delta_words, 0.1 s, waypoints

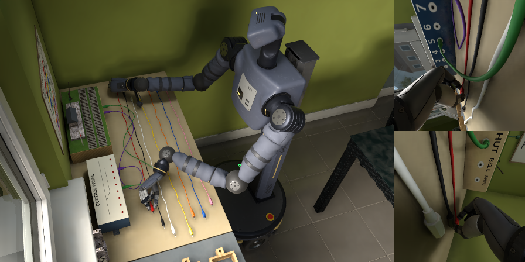R -367 1402 1505, -30 57 76, -94 -5 -33, 2, tips 14 35 124, 16 58 126, 6 44 74, -10 40 66, -21 39 59. L -119 1402 790, 23 57 -79, 95 6 32, 2, tips 14 -35 125, 16 -58 127, 6 -44 74, -10 -40 66, -21 -39 59. Base. Camera 1413, 4 76 65, 100 -5 0

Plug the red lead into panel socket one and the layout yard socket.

R down 2 away 1 tipaway 0 close 1t503515495i503484494m500500498r500500497l500500498 L right 1 down 2 tipaway 0 close 1t503486495i503516494m500500498r500500497l501500497 B500500501
